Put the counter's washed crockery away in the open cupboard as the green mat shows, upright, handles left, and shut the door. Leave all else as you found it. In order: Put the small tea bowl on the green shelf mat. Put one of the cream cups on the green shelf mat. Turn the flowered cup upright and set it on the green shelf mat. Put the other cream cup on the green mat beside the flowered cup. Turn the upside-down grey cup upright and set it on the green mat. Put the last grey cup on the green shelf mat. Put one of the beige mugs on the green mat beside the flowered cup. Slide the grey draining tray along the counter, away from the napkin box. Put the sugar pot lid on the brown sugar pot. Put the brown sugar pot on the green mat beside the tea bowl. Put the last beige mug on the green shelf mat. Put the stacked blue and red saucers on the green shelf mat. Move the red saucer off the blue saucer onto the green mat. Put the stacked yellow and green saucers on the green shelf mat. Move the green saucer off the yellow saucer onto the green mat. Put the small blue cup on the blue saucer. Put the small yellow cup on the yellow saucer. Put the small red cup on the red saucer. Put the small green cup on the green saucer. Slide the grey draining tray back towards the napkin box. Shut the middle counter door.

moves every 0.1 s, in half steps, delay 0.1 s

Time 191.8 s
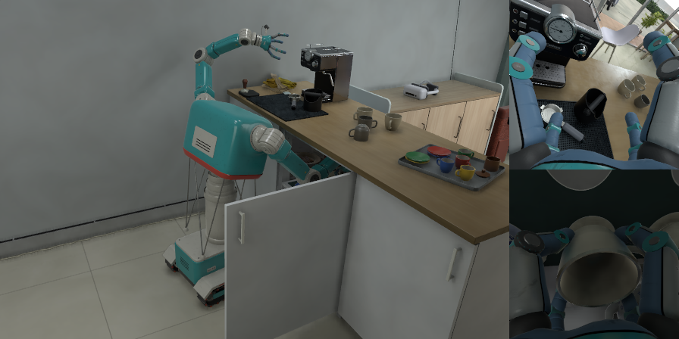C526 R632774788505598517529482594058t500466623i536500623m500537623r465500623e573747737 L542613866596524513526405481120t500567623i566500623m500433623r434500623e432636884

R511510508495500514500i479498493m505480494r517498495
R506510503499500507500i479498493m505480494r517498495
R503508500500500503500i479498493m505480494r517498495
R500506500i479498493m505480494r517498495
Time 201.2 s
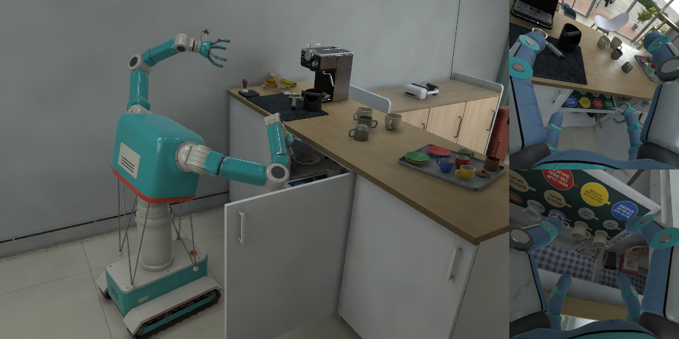C526 R551712732546582534476475594084t500451623i549500623m500549623r451500623e527706652 L466613808596523514526405481120t500567623i566500623m500433623r434500623e356635825

hold
hold
hold
R497496503
R496490507e503486506
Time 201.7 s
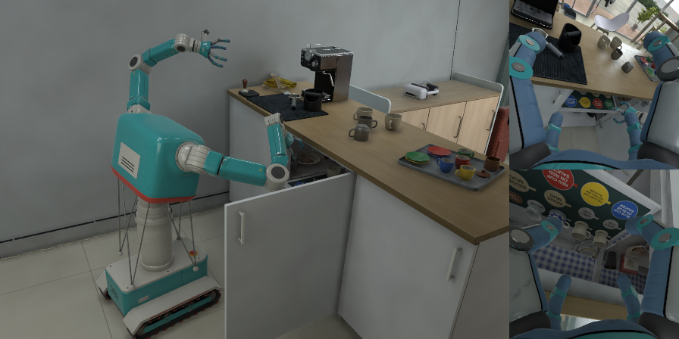C526 R550712731546582534476475594084t500451623i549500623m500549623r451500623e527706652 L466613808596524514526405481120t500567623i566500623m500433623r434500623e356636825

R493482513497498500500e506474508
R490476516497496500500e507464510
R485470519497494500500e507458513
R483464520496494501500e506450517
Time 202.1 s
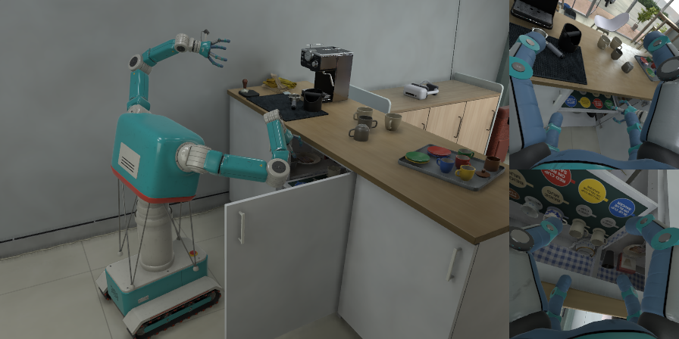C526 R549708735545583534474476594084t500451623i549500623m500549623r451500623e528701654 L466613809596524514526405481120t500567623i566500623m500433623r434500623e356636825

R485458521496496501500e506440517
R483454520496498501500e503430514
R485450516497500503500e500426511
R486442512497502503500e496420507
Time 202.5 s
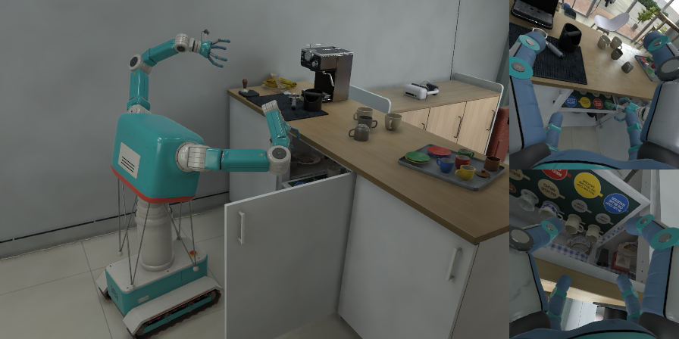C526 R545698740543584532472479594084t500451623i549500623m500549623r451500623e529685658 L466613808596523514526405481120t500567623i566500623m500433623r434500623e356635825

R487440507497504503500e492416506
R489434500499508504500e489416500
R490432493499510504500e482416496
R493430490501512504500e479420490
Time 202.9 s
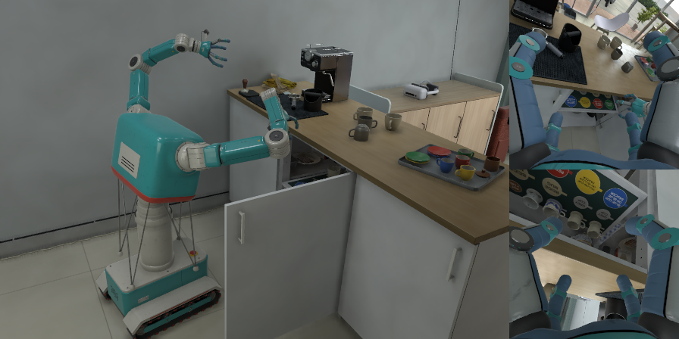C526 R543687740542586529477480595084t500451623i549500623m500549623r451500623e527671658 L466613808596523514526405481120t500567623i566500623m500433623r434500623e356635825

R495432485504514507500e476426485
R495428479507516507500e474432481
R495432476509516506500e473438479
R495436479509516506500e471444478
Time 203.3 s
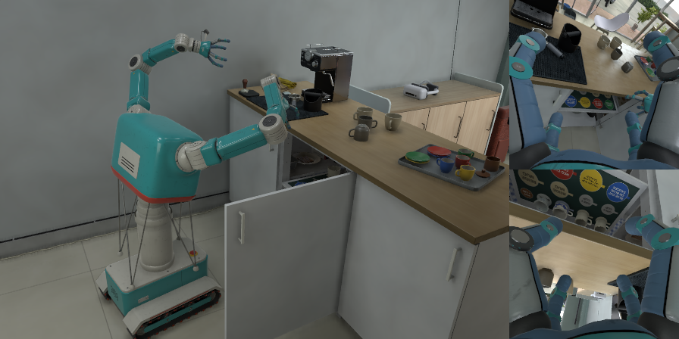C526 R542672737541587527488476596084t500451623i549500623m500549623r451500623e522655655 L466613808596523514526405481120t500567623i566500623m500433623r434500623e356635825

R495440476510514507500e473452476
R495446476510512507500e476460476
R497454477509512506500e478468479
R495464482509510506500e483476483
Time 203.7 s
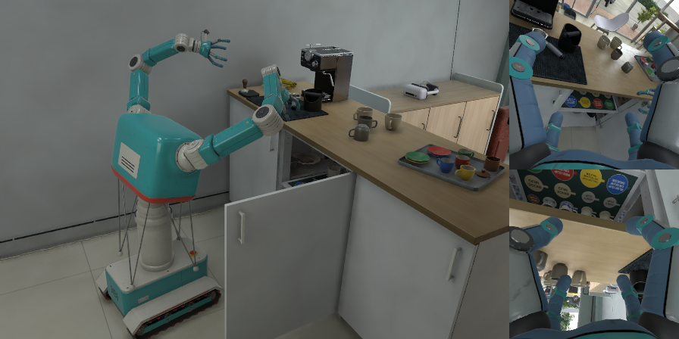C526 R542661732540587529499469595084t500451623i549500623m500549623r451500623e516644650 L466613808596523514526405481120t500567623i566500623m500433623r434500623e356636825

R497470486507508504500e487482487
R498478490e491488492
R497488494501502501500
hold
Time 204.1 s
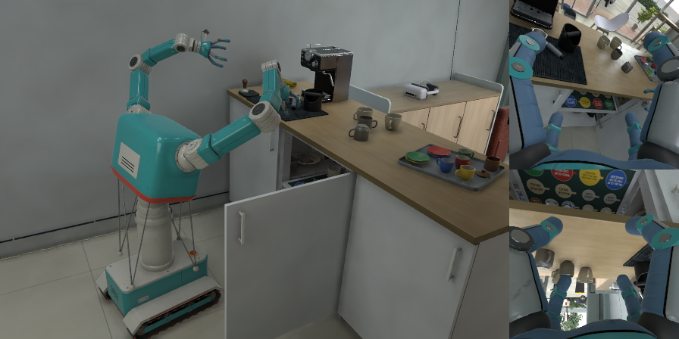C526 R541656730539587531505465594084t500451623i549500623m500549623r451500623e513640647 L466613808596523514526405481120t500567623i566500623m500433623r434500623e356635825

hold
hold
hold
B501500495
B504500485
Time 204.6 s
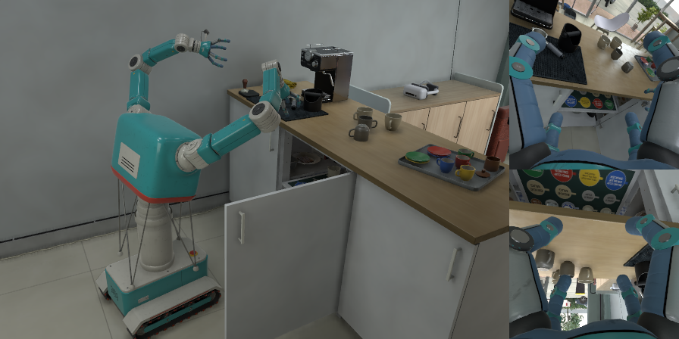C526 R541656729539587531505465593084t500451623i549500623m500549623r451500623e513640647 L466613808596524514526405481120t500567623i566500623m500433623r434500623e356635825

B507500471
B510499458
R500498497 L503498497 B512497449
B515496442
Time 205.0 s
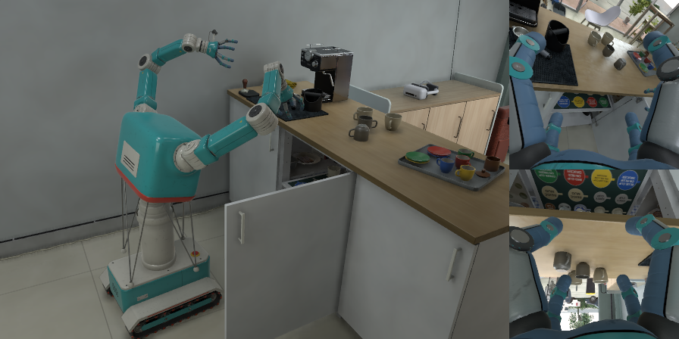C526 R545655717542587527514465593084t500451623i549500623m500549623r451500623e511640641 L478613803597523504524405479120t500567623i566500623m500433623r434500623e367635830

R501498499 B517493439
R501498499 B518491439
L501498499 B519488442
B520486446
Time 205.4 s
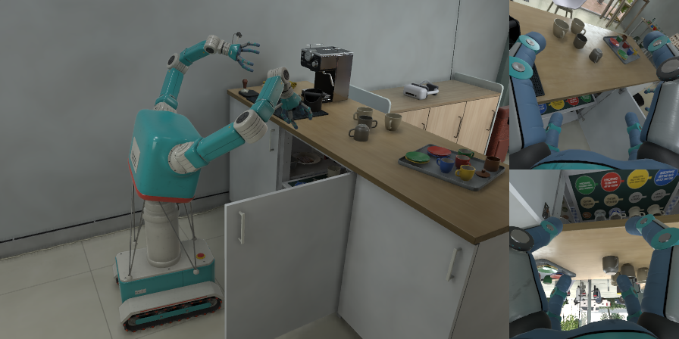C526 R551656686547587516535465587084t500451623i549500623m500549623r451500623e500640620 L506613786595524481518405474120t500567623i566500623m500433623r434500623e403635837

B520483447
B519481448
B518478453
B518476460
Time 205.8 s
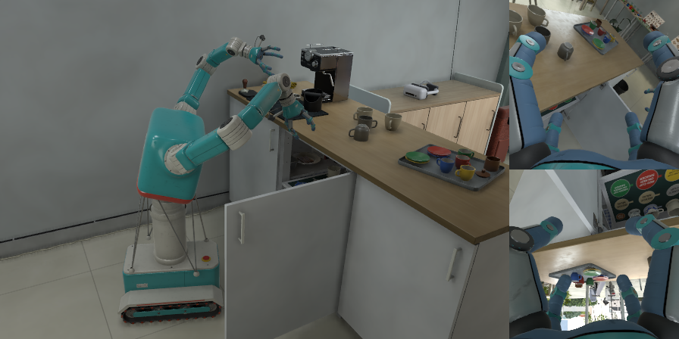C526 R551656657549587505553465577084t500451623i549500623m500549623r451500623e486640604 L529613764589523461512405470120t500567623i566500623m500433623r434500623e441635837

B517474469
B515472478
B513471489
R499496501 L494496503 B510469500
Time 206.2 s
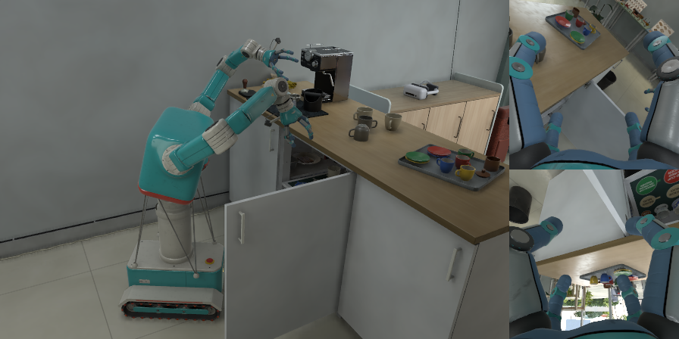C526 R548656637550587498565465567084t500451623i549500623m500549623r451500623e473640594 L543613746582524447507405469120t500567623i566500623m500433623r434500623e471635831

B507468512
B509468513
R496494501 B519468507
B532469509
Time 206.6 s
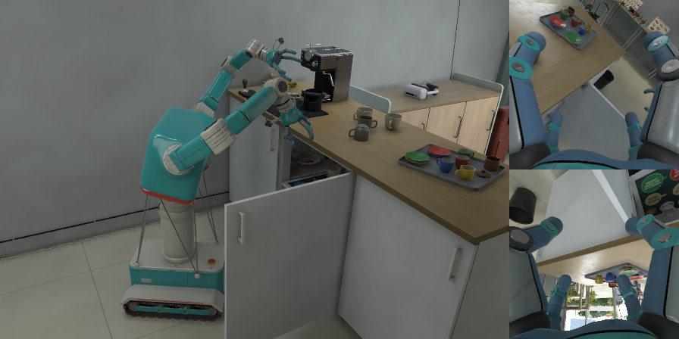C526 R549655636550586497566465567084t500451623i549500623m500549623r451500623e474640593 L545612745581523446506405469120t500567623i566500623m500433623r434500623e474635831

B543469510
B553470509
B560471508
B565471507
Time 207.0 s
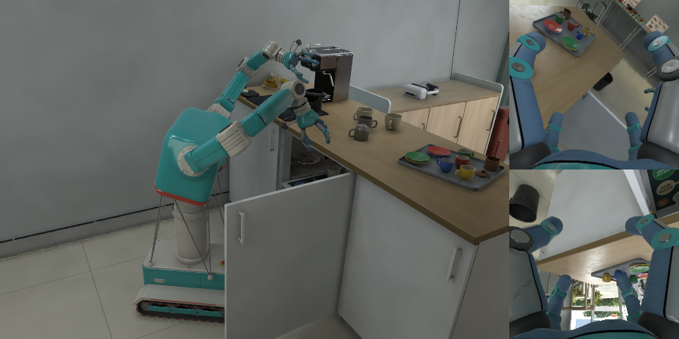C526 R569655629550587495568465564084t500451623i549500623m500549623r451500623e492640589 L569613738579523443505405468120t500567623i566500623m500433623r434500623e503635826

B566471506
B565472507
B559472508
R496496501 B552472511
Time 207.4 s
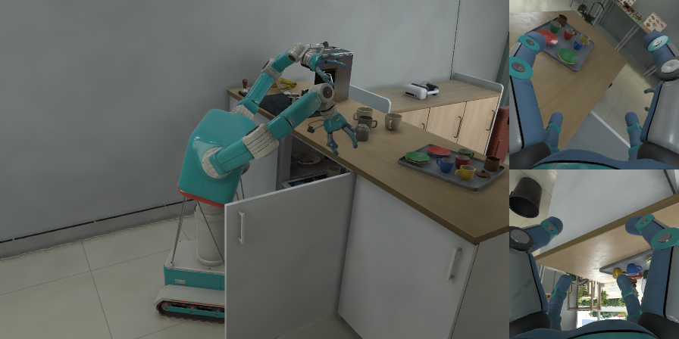C526 R589656621549587493571465561084t500451623i549500623m500549623r451500623e508640585 L594613730576524440504405468120t500567623i566500623m500433623r434500623e527635822

B542472514
B531472516
B517472519
hold
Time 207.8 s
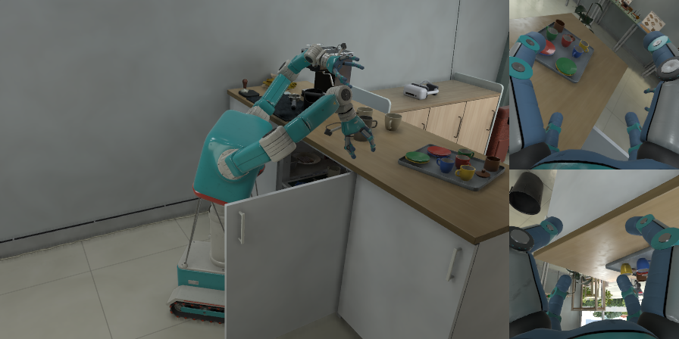C526 R603656616549587492572465560084t500451623i549500623m500549623r451500623e523640582 L610613725575524438504405468120t500567623i566500623m500433623r434500623e548635818

L493494504
hold
hold
hold
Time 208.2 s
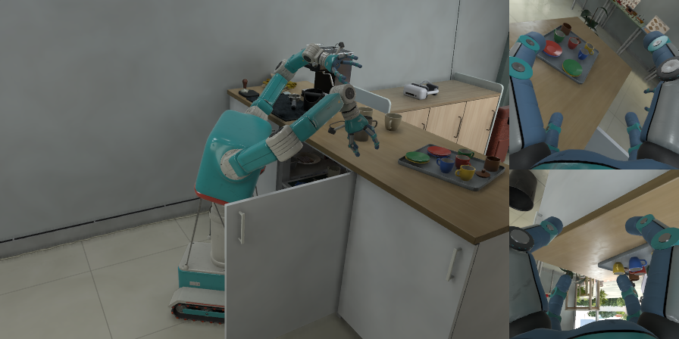C526 R605656620549587494570465562084t500451623i549500623m500549623r451500623e527640583 L609613729577524441505405468120t500567623i566500623m500433623r434500623e544635820

hold
hold
L503500503504500504500t500493500i494500500m500506500r506500500 B500500500
L509504506511500508500t500487500i488500500m500513500r512500500
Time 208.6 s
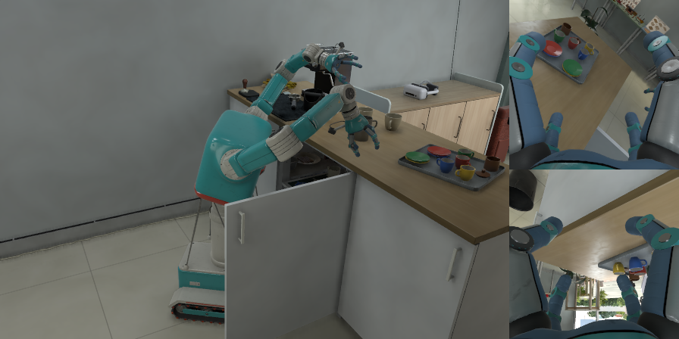C526 R605656621549587494570465562084t500451623i549500623m500549623r451500623e527640583 L609613730577525441506406467118t500566623i565500623m500434623r434500623e544635820

L510508504519500512500r512500500
L516510507520500517500t500492500i489500500m500511500r511500500
L521512510524502521500t500496500i496500500m500505500r505500500
L520512511527502521500t500496500i496500500m500504500r504500500
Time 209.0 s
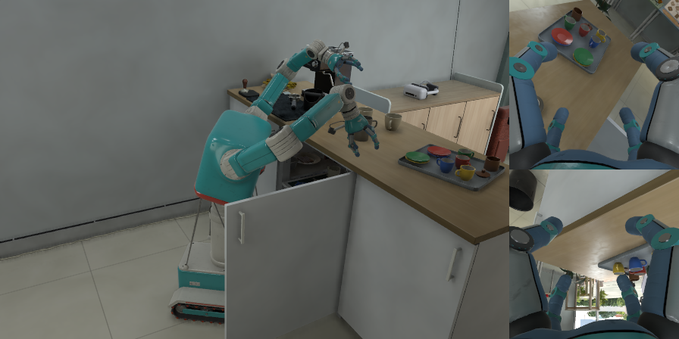C526 R605656621549587494570465562084t500451623i549500623m500549623r451500623e527640583 L612616731574540445515411456094t500554623i553500623m500447623r447500623e545634817

L520514508529502522500t500505500i497500500m500504500r503500500
L521516510527502524500t500499501i488500500m500512500r512500500
L521516510527504524500t500498500i499500500m500501500r501500500
L521514510526504522500t500492500i492500500m500507500r507500500
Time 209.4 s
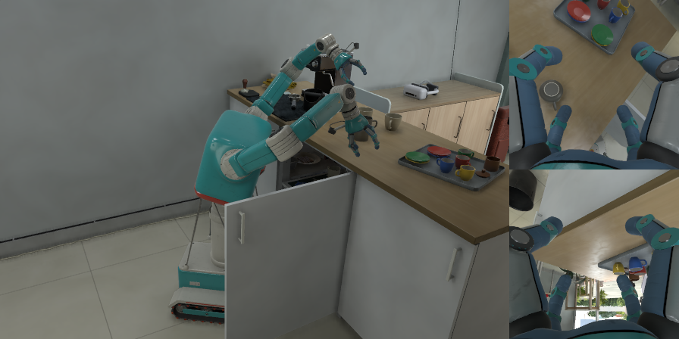C526 R605656621549587494570465562084t500451623i549500623m500549623r451500623e527640583 L617620733564562454527426438087t500554624i547500623m500454623r453500623e550630808

L523514508526504522500t500497499i504500500m500495500r495500500
L524518509526504522500
L521526510526504522500
L519534510524504521500t500501500
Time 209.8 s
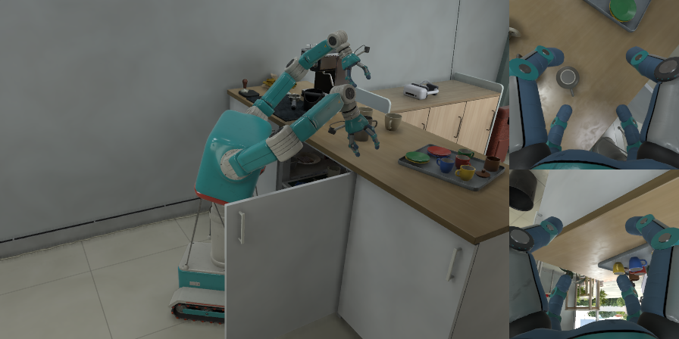C526 R605656621549587494570465562084t500451623i549500623m500549623r451500623e527640583 L622625735550580466536445424085t500550623i548500624m500451623r451500623e555628796

L517546508520504519500
L516558507519502518500
L516570507517502517500
L514578505517504517500
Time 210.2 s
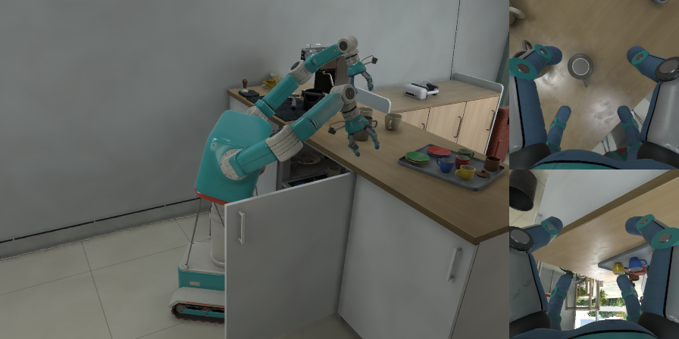C526 R605656621549587494570465562084t500451623i549500623m500549623r451500623e527640583 L626637737537590478541463416087t500550623i550500623m500450623r450500623e560629788

L513584507516504515500e520522502
L514582505516504515500e518522498
L511574505514504514500
L510566504513502513500
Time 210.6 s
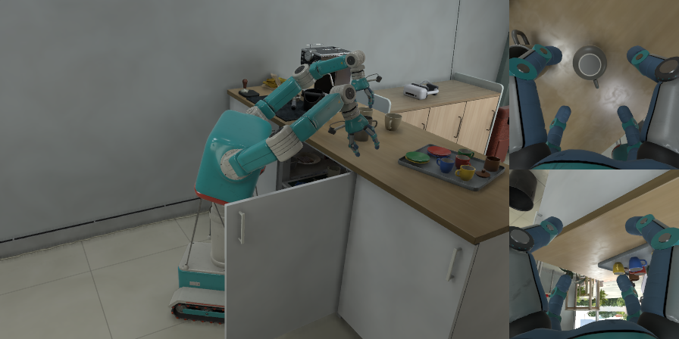C526 R605656621549587494570465562084t500451623i549500623m500549623r451500623e527640583 L629655739526596489541479412087t500550623i550500623m500450623r450500623e565634788

L507554504510502510500
L506538503507502507500
L501520501
L499504501501500501500
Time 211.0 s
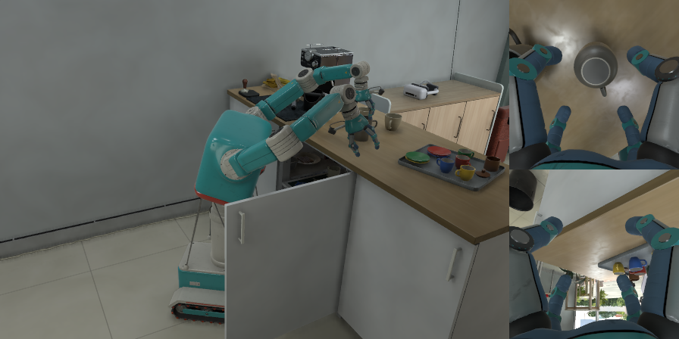C526 R605656621549587494570465562084t500451623i549500623m500549623r451500623e527640583 L631666740519598495541488410087t500550623i550500623m500450623r450500623e569638787

L499498501
hold
hold
hold
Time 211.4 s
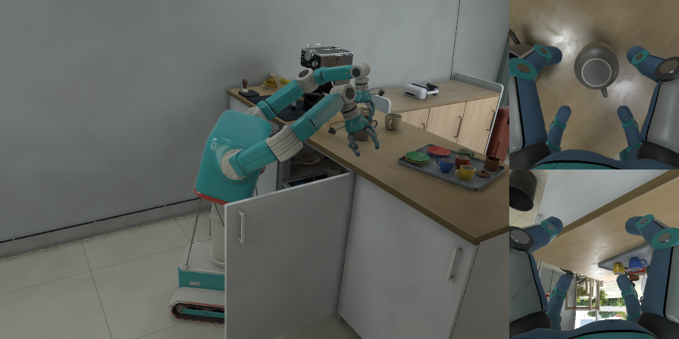C526 R605656621549587494570465562084t500451623i549500623m500549623r451500623e527640583 L631667740519598495541488410087t500550623i550500623m500450623r450500623e569639787

hold
L500496500
hold
hold
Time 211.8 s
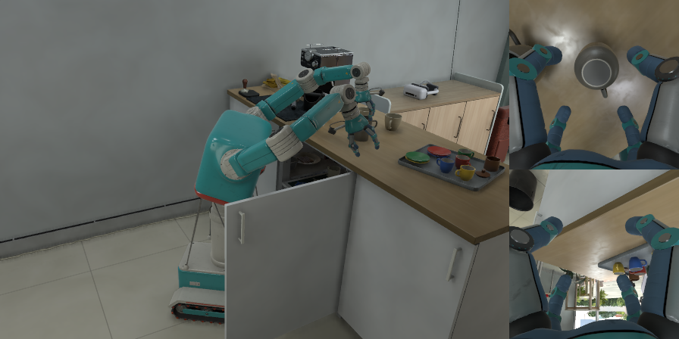C526 R605656621549587494570465562084t500451623i549500623m500549623r451500623e527640583 L631667740519598495541488410087t500550623i550500623m500450623r450500623e569639786

hold
L499506499500500503500t500501500i501500500m500499500
L500518497502500507500
L501528499503500511500
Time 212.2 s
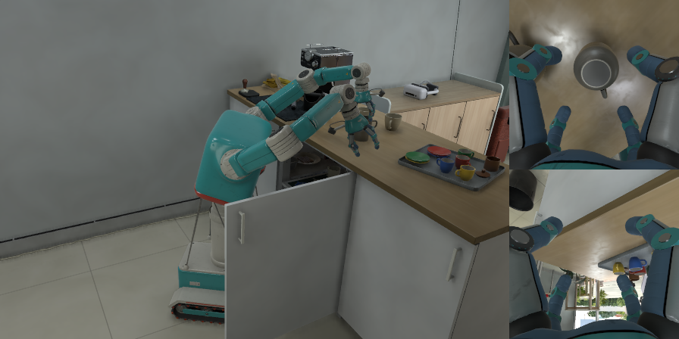C526 R605656621549587494570465562084t500451623i549500623m500549623r451500623e527640583 L631668739517598496541489410088t500551623i550500623m500450623r450500623e569639786

L501532499503500511500
L501534499502500513500
L500534500502500513500
L499532499503500511500
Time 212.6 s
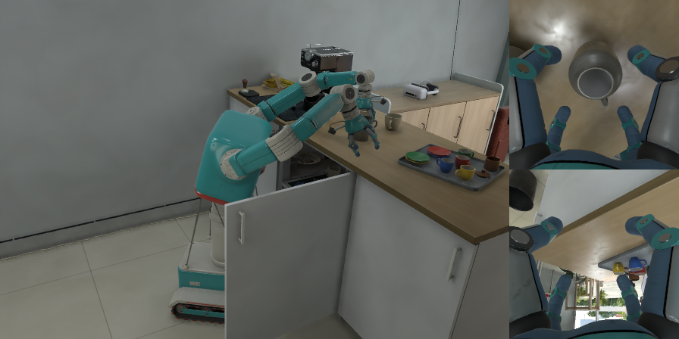C526 R605656621549587494570465562084t500451623i549500623m500549623r451500623e527640583 L632677739507600498542495410089t500551623i550500623m500449623r450500623e573644783

L499526499504500510500
L500520500503500508500
L499516501502500507500
hold
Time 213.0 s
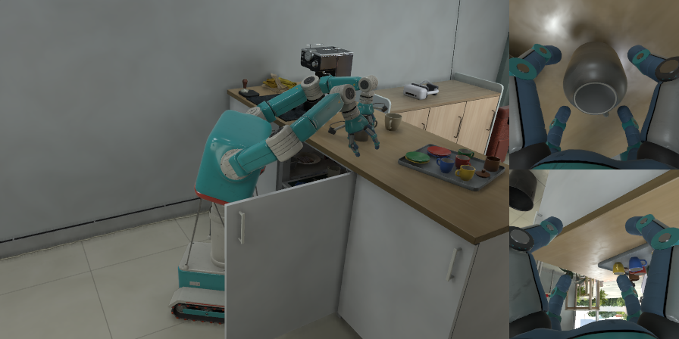C526 R605656621549587494570465562084t500451623i549500623m500549623r451500623e527640583 L632682739500600500542500409089t500551623i550500623m500449623r450500623e575647781

hold
hold
Lt500495500i496500500m500505500r504500500
hold
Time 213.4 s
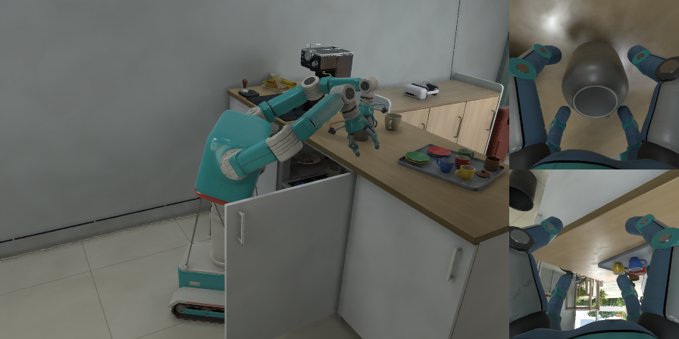C526 R605656621549587494570465562084t500451623i549500623m500549623r451500623e527640583 L631683739500600500542500409088t500551623i550500623m500449623r450500623e575647781

Lt500495500i496500500m500505500r505500500
Lt500497500i495500500m500505500r505500500
Lt500496500i495500500m500505500r505500500
Lt500496500i495500500m500505500r505500500
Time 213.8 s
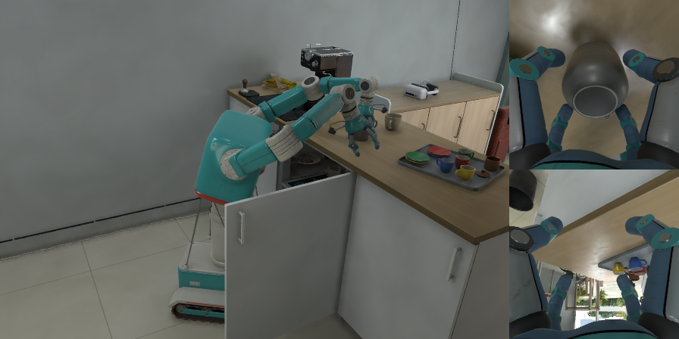C526 R605656621549587494570465562084t500451623i549500623m500549623r451500623e527640583 L632682739500600500542500409077t500546623i545500623m500455623r455500623e575647781

Lt500495500i495500500m500505500r505500500
Lt500495500i495500500m500505500r505500500
Lt500495500i495500500m500505500r505500500
Lt500495500i495500500m500505500r505500500
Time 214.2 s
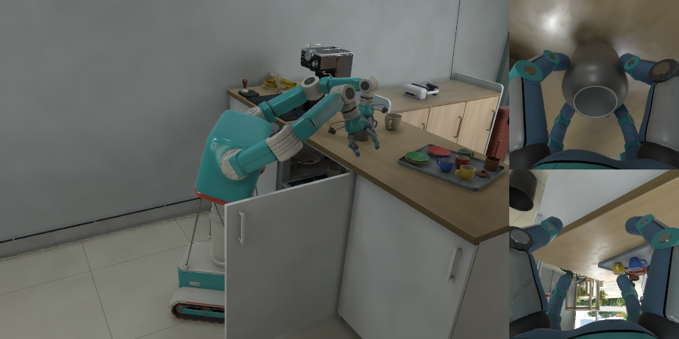C526 R605656621549587494570465562084t500451623i549500623m500549623r451500623e527640583 L632682739500600500542500409066t500540623i540500623m500461623r460500623e575647781

Lt500499500i499500500m500505500r501500500
Lt500497499i496500499r504500499
Lt500492498i487500497m500511497r513500497
Lt500486496i480500494m500518494r521500494
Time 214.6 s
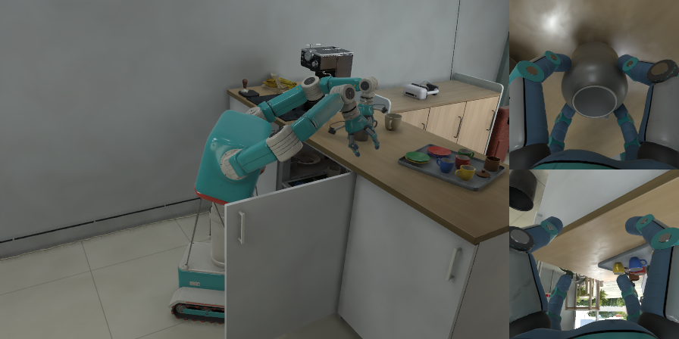C526 R605656621549587494570465562084t500451623i549500623m500549623r451500623e527640583 L632682739500600500542500409063t500539623i539500623m500463623r461500623e575647781

Lt500485497i478500494m500521494r522500494
Lt500485496
hold
hold
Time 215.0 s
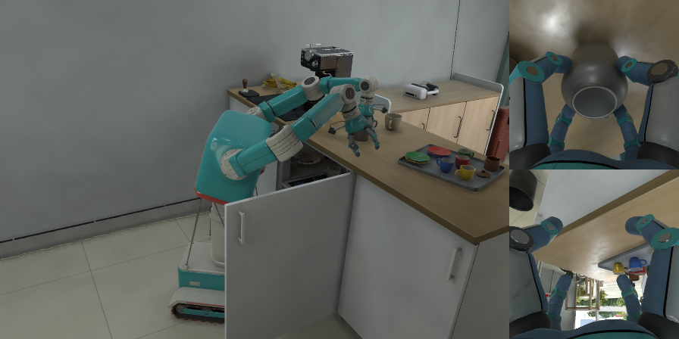C526 R605656621549587494570465562084t500451623i549500623m500549623r451500623e527640583 L632683739500600500542500409060t500538623i538500623m500464623r463500623e575647781

L499488499499500499500
L497476500499500496500
L497458500497500489500
L496446501495500482500
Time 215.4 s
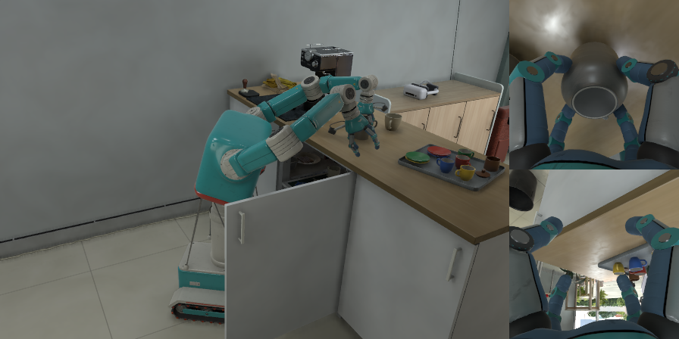C526 R605656621549587494570465562084t500451623i549500623m500549623r451500623e527640583 L632680739502600499542498409060t500538623i538500623m500464623r463500623e575646781

L490438502494500475500
L482432505492500470500e463462544
L470434508492500470500
L461442509494500472500
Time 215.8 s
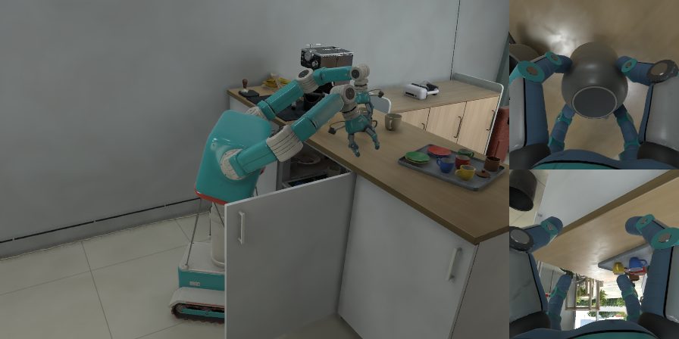C526 R605656621549587494570465562084t500451623i549500623m500549623r451500623e527640583 L630667740521598494541486410060t500538623i537500623m500464623r463500623e569639788

L459454511494500475500
L462464511495500482500
L477480506497500492500
L492492500
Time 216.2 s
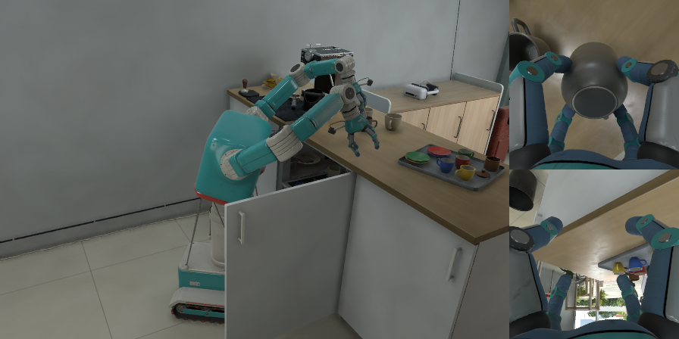C526 R605656621549587494570465562084t500451623i549500623m500549623r451500623e527640583 L622658742537593490538476411060t500538623i537500623m500464623r463500623e560635800

hold
L499496501500500500500
hold
hold
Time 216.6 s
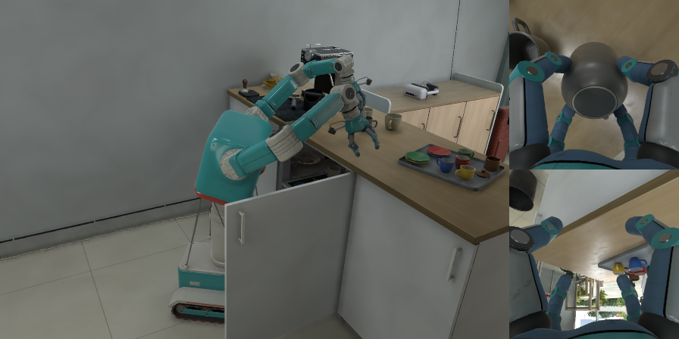C526 R605656621549587494570465562084t500451623i549500623m500549623r451500623e527640583 L622658742537593490538476411060t500538623i537500623m500464623r463500623e560635800

hold
hold
hold
B498500503
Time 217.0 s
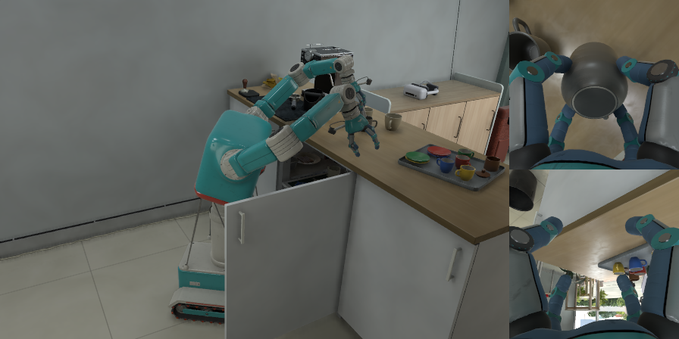C526 R605656621549587494570465562084t500451623i549500623m500549623r451500623e527640583 L622658742537593490538476411060t500538623i537500623m500464623r463500623e560635800

B492500510
B483500522
R494494503 L493494504 B474500534
B466500545
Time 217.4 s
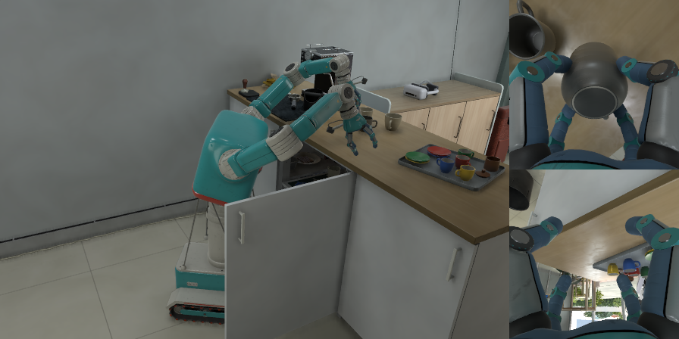C526 R603656625549587495568465565084t500451623i549500623m500549623r451500623e527640584 L616658747537593492541476412060t500538623i537500623m500464623r463500623e554635802

R499496501 L497496503 B459501557
R497496503 B452501567
L497496500 B447502579
R497498503 L496496501 B443502589
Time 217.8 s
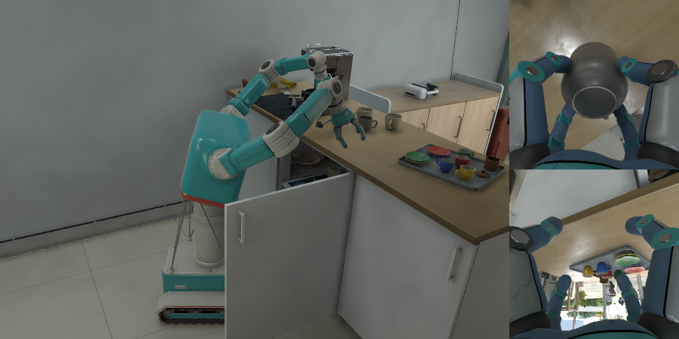C526 R595656643549587502558465573084t500451623i549500623m500549623r451500623e525640591 L590658765538593497553476419060t500538623i537500623m500464623r463500623e524635811

B440503598
R501500501 L500498503 B438503605
R499496501 B438505605
B439507602
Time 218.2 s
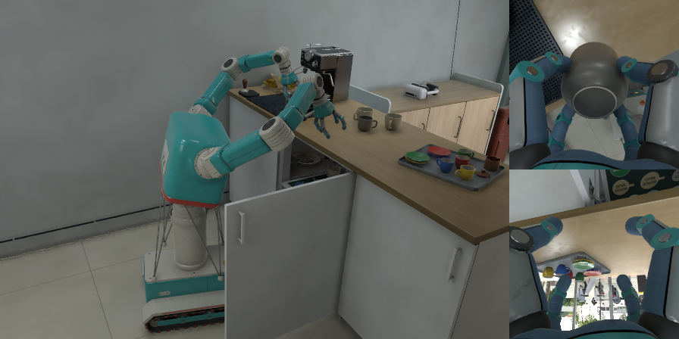C526 R580655669548587513542465584084t500451623i549500623m500549623r451500623e522640603 L549658787538592505569475431060t500538623i537500623m500464623r463500623e477635818

B441508600
B445511594
B450513587
B457515579
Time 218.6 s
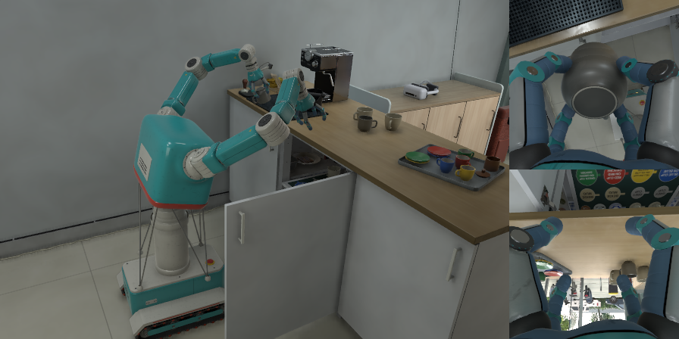C526 R560655692544587523522465591084t500451623i549500623m500549623r451500623e518640616 L505658801536592513582475448060t500538623i537500623m500464623r463500623e421635813

R501498499 L501498499 B465517570
B474519559
B484520548
R500498497 L501498499 B492521537
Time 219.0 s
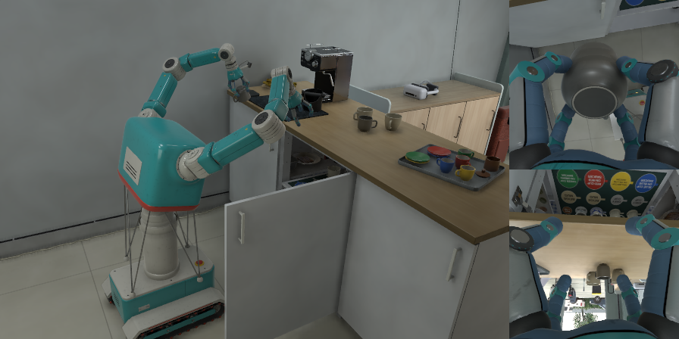C526 R551655700542587527514465593084t500451623i549500623m500549623r451500623e516640620 L486658803535592516586475456060t500538623i537500623m500464623r463500623e403635809

R499498499 L500496500
L501498499i479501494m500520494r521501494
L501496496i479501494r521501494
Li479501494r521501494
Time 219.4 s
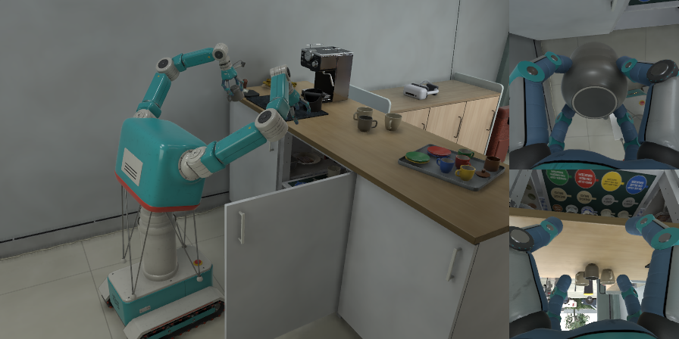C526 R550656706540587529509465593084t500451623i549500623m500549623r451500623e518640626 L479658806533593518589476460060t500538623i537500623m500464623r463500623e394635807

Li479501494r521501494
Li479501494r521501494
Li479501494r521501494
R499496496 Li479501495r521501494
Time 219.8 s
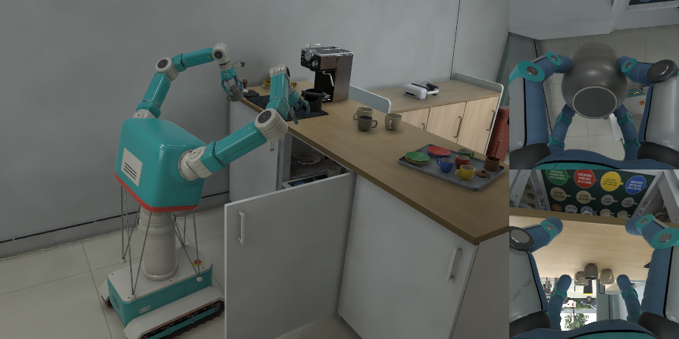C526 R549656707540587529509465593084t500451623i549500623m500549623r451500623e518640626 L479658806533593518589476461060t500538623i537500623m500464623r463500623e394635806

Li479501495r521501494
R497496503501500501500t500498500i502500500m500502500r498500500 L500496497499500499500i479501494r521501494 B500500500
R489490512504500510500 L503488489489502495500i479501494r521501494
R476482519509498517500i502500500 L500478480477504489500i479501494r521501494
